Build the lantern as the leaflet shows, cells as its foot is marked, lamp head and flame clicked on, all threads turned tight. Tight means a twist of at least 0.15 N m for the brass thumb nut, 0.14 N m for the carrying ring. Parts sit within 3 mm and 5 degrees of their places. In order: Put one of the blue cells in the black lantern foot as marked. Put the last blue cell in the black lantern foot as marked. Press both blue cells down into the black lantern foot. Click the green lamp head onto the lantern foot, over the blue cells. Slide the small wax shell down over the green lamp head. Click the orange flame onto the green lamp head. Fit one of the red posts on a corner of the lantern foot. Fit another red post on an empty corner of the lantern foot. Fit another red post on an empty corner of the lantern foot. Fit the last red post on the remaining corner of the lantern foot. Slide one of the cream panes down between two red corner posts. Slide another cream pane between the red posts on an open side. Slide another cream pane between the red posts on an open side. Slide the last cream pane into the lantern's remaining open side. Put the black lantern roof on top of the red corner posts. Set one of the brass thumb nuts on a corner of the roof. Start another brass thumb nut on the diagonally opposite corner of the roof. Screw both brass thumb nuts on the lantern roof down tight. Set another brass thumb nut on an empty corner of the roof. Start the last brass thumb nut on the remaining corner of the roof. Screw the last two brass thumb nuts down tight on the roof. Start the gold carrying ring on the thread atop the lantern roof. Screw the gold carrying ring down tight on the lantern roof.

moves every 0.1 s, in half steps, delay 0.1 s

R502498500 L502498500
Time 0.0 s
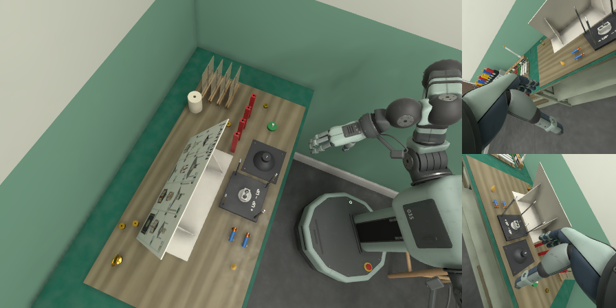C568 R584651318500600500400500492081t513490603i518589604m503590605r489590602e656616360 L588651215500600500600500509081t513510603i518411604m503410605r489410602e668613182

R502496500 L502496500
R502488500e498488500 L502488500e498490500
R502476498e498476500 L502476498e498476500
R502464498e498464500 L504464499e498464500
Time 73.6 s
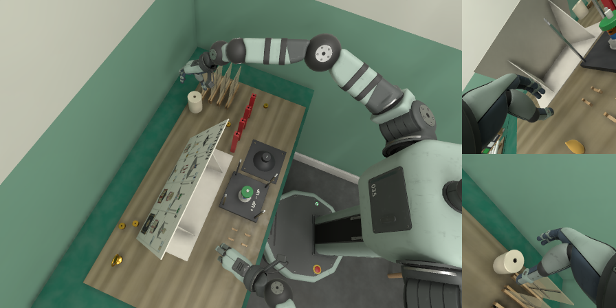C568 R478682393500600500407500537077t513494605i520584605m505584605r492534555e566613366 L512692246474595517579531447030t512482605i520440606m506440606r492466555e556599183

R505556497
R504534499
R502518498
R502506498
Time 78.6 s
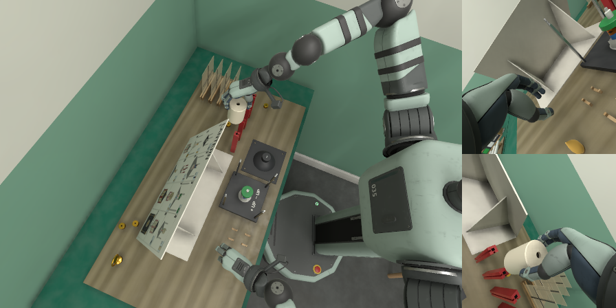C568 R522657352499600500400499499052t513504605i520569605m505569605r492535547e605585384 L512692246474595517579531447030t512482605i520440606m506440606r492466555e556599183

R571482401500470498500
R548486388498464498500
R519492379498460498500e457476462
R497498374500458500500e437480451
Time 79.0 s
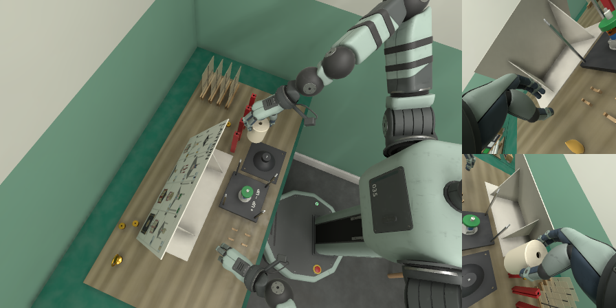C568 R534654331500600500403500476052t513504605i520569605m505569605r492535547e603579379 L512692246474595517579531447030t512482605i520440606m506440606r492466555e556599183

R485500374500458500500
R485504374498458500500
R486526386498462500500
R490552406498468500500
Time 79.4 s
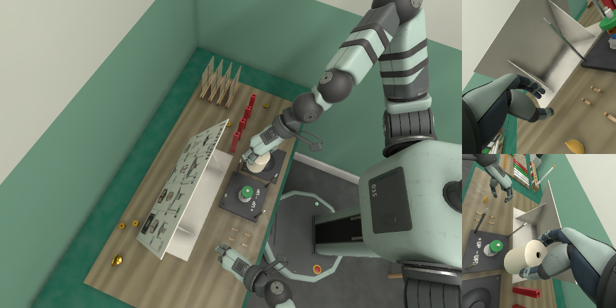C568 R531654305500600500414500448052t513504605i520569605m505569605r492535547e589576366 L512692246474595517579531447030t512482605i520440606m506440606r492466555e556599183

R494576443500480502500
R499588479500492502500
R502582500
R503564505e466544505
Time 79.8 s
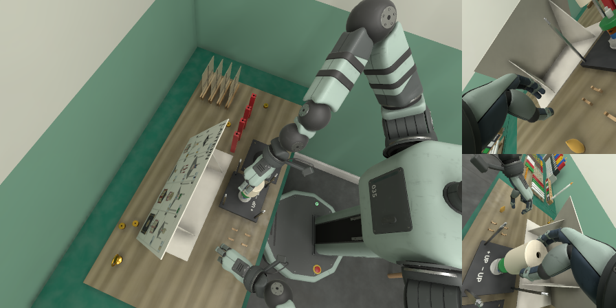C568 R529671294500600501421500438052t513504605i520569605m505569605r492535547e576584360 L512693246474595517579531447030t512482605i520440606m506440606r492466555e556599183

R503540503e478534505
R502522502e488520506
Re496508501
hold
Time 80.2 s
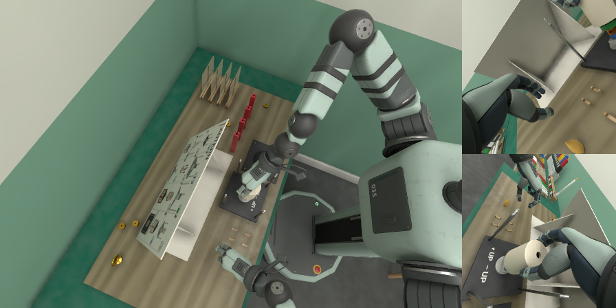C568 R529679295500600500421500439052t513504605i520569605m505569605r492535547e573589361 L512692246474595517579531447030t512482605i520440606m506440606r492466555e556599183

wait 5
R502500502
hold
R502500502
hold
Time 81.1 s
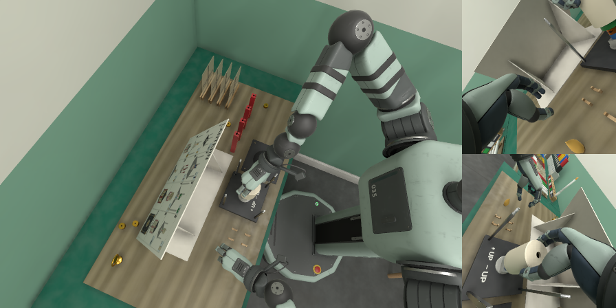C568 R529679295500600500421500439052t513504605i520569605m505569605r492535547e574589361 L512692246474595517579531447030t512482605i520440606m506440606r492466555e556599183

hold
R502500500
R500502502502500500500
R500506502
R502508500
R502508500
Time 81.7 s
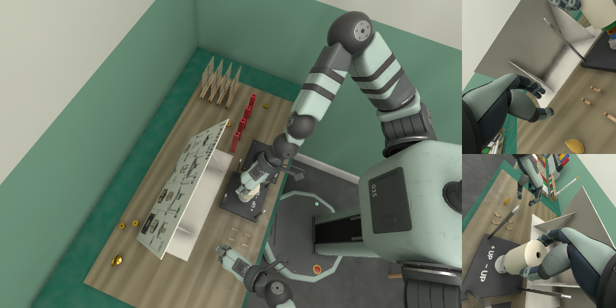C568 R529680295500600501421500439052t513504605i520569605m505569605r492535547e573589360 L512692246474595517579531447030t512482605i520440606m506440606r492466555e556599183

R502508500
R502508500500500500500
R502508500
R502510500
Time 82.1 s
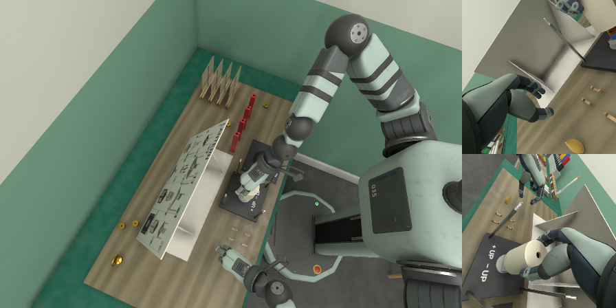C568 R529682295500600501421501439052t513504605i520569605m505569605r492535547e572590360 L512692246474595517579531447030t512482605i520440606m506440606r492466555e556599183

R502510500
R502508500
hold
hold
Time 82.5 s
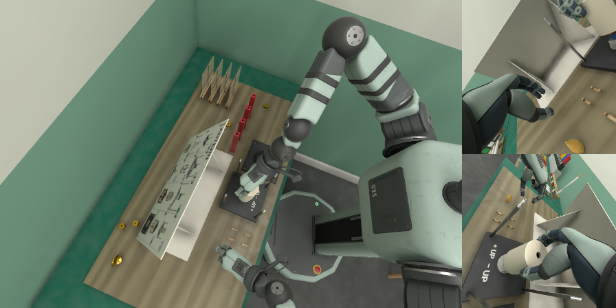C568 R529684295500600501421501439052t513504605i520569605m505569605r492535547e571592360 L512692246474595517579531447030t512482605i520440606m506440606r492466555e556599183

hold
R502506502
R502516502
R502528500
R504534501
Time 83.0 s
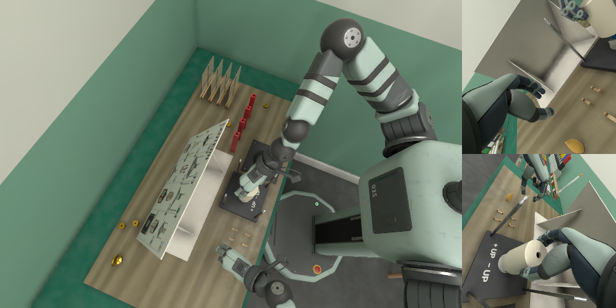C568 R529687295500600501421501439052t513504605i520569605m505569605r492535547e570594359 L512692246474595517579531447030t512482605i520440606m506440606r492466555e556599183

R504528501
R504518501
R502508500
hold
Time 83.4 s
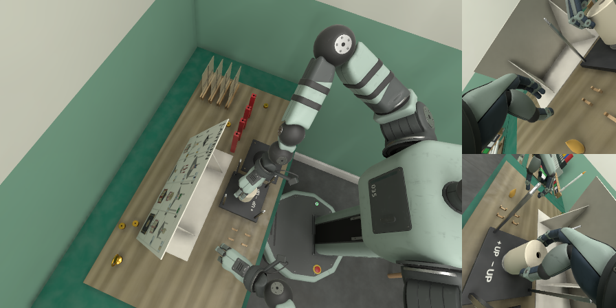C568 R529692295500600501421501439052t513504605i520569605m505569605r492535547e568597359 L512692246474595517579531447030t512482605i520440606m506440606r492466555e556599183

hold
hold
R502502500
R502506500
R502510500
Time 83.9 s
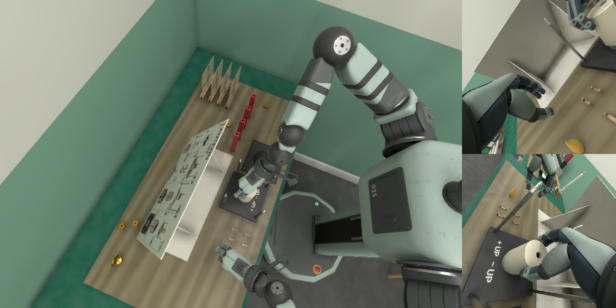C568 R529693295500600501421501439052t513504605i520569605m505569605r492535547e567597359 L512692246474595517579531447030t512482605i520440606m506440606r492466555e556599183

R502510500
R502510500
R502510500
R502510500
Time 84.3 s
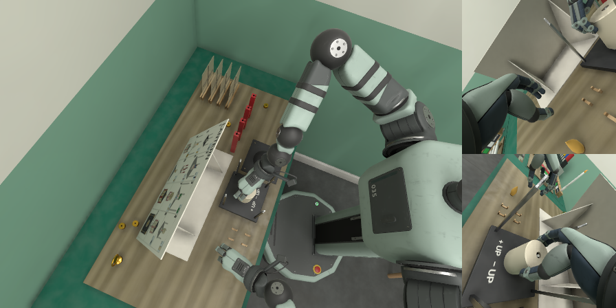C568 R529695295500600501421501439052t513504605i520569605m505569605r492535547e566599358 L512692246474595517579531447030t512482605i520440606m506440606r492466555e556599183

R502508500
R504506501
R504506501
hold
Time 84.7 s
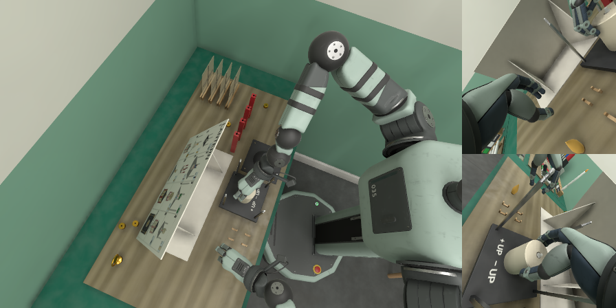C568 R529697295500600501421500439052t513504605i520569605m505569605r492535547e566600358 L512692246474595517579531447030t512482605i520440606m506440606r492466555e556599183

R502502502m501495500r500501500
R502498500
hold
hold
hold
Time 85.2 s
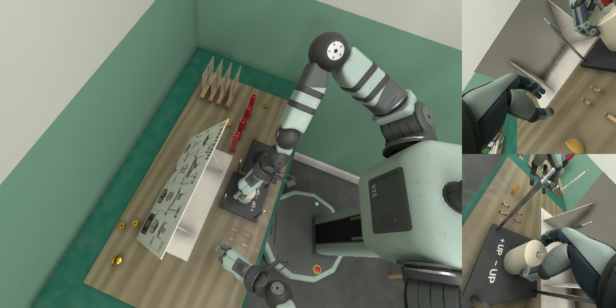C568 R529697295500600501421501439052t513504605i521569605m506569605r492536547e566600358 L512692246474595517579531447030t512482605i520440606m506440606r492466555e556599183

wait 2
R502500502t500506500i499497500m500497499 L505504495497496495500t500501500i500498500m499498500
Rt500501500i500499500m500499500 L511512488494492490500t500504500i500495500m499495500
Rt500499500i500501500m500501500 L515520481491488484500
R502496500 L518526475490486479500
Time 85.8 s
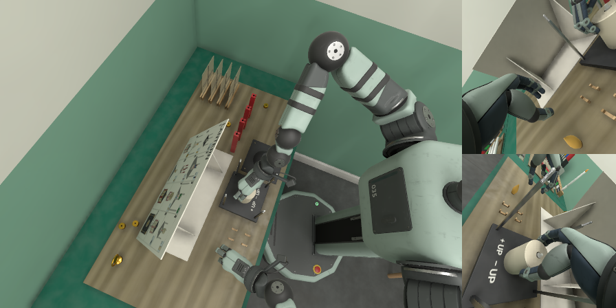C568 R529697295500600501421501439054t513503605i520569605m506569605r492536547e566600358 L513694244478597514582526449034t512484605i520437606m505437606r492466555e556597185

R502486500t500499500i500501500m500502500 L519530471489484477500
R504472501i500502500 L521530470487484477500
R505452503t500496500i500505500m500505500 L518526473488484479500
R512440511500498500500t500492500i500511500m500511500r500499504 L515518481491488484500
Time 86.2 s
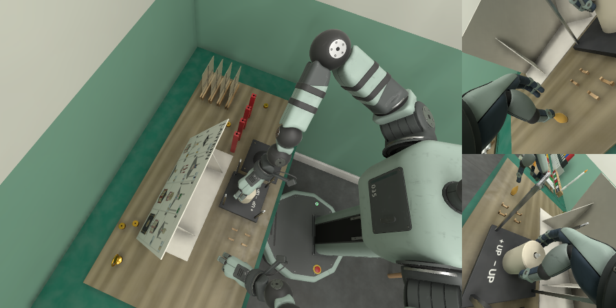C568 R529693295500600501421501439057t513501605i521571605m506571605r492536547e568596359 L517701237493600504590508458038t512486605i520435606m505435606r492466555e554594191

R533448536500494500500t500491499i500512500m500513500r500498505 L511512488494492490500
R557464564500490500500i499509500r500498506 L508506494497496495500
R573478584500486500500t500498500r500499504
R574486592500484500500t500501500r500500503e594514603
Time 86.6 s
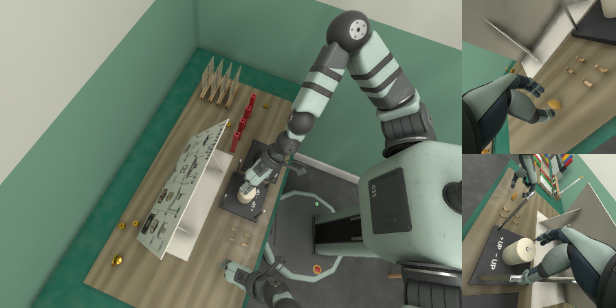C568 R537684304500600501424500435079t513493604i520584605m506584606r492534553e581591372 L519703235499600500593501463038t512486605i520435606m505435606r492466555e553593193

R550488599500484498500r500500502e601530598
R518488604500482498500e597534579
R483490597500482500500
R461490582498484500500
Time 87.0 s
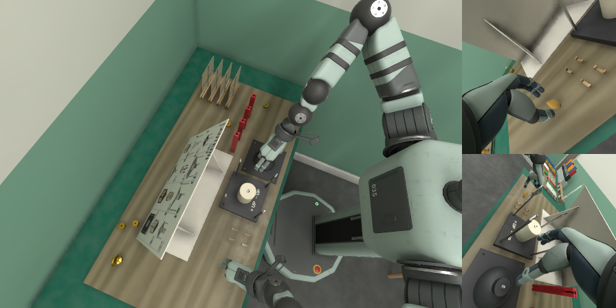C568 R545681325500600500433500426078t513493604i520584605m506585605r492534555e601597389 L519703235499600500593501463038t512486605i520435606m505435606r492466555e553593193

R459492563500488500500
R467494548500492500500
R481496529502494500500
R493496515
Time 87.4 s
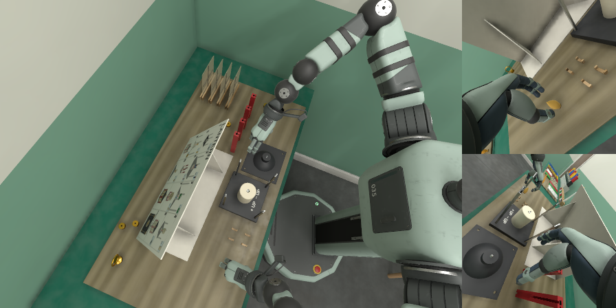C568 R537680337500600499439499420078t513494604i520584605m506585605r492534555e602598391 L519703235499600500593500463038t512486605i520435606m505435606r492466555e553593193

R499498506
R500498502
hold
hold
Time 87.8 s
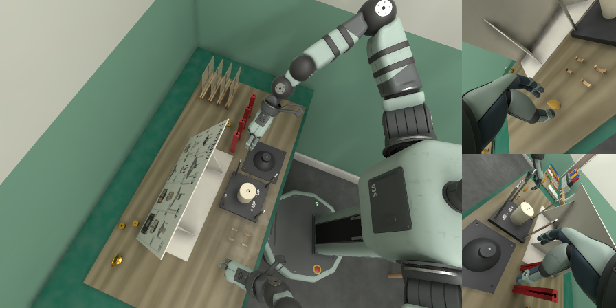C568 R536680338500600500440500420077t513495604i520584605m506585605r492534555e602598390 L519703235499600500593501463038t512486605i520435606m505435606r492466555e553593193

hold
hold
hold
R503498497 L501500496
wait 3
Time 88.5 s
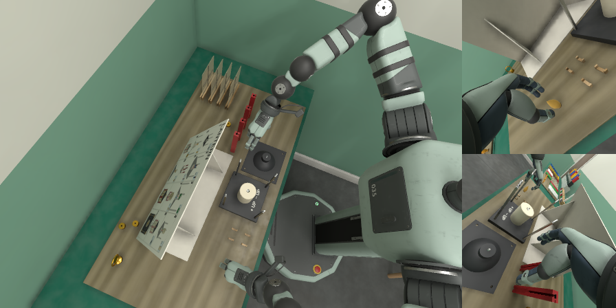C568 R536680338500600500440500420078t513494604i520584605m506585605r492534555e602598390 L519703235499600500593500463038t512486605i520435606m505435606r492466555e554593193

hold
L502510500t501494500i500504500m500504500
L502524500500500498500t501492500i500506500m500506500
L502530498
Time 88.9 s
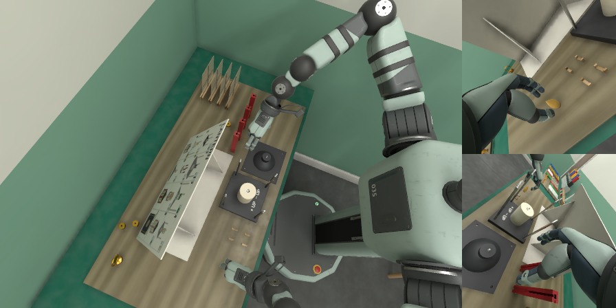C568 R536680338500600500440500420078t513494604i520584605m506585605r492534555e602598390 L519706235500600500593500463031t513482605i520438606m505438606r492466555e552595193

L502530498t500494500i500506500m500506500
L502524498t500495500i500506500m500506500
L502516500t500495500i500506500m500506500
L502508498t500494500i500506500m500506500
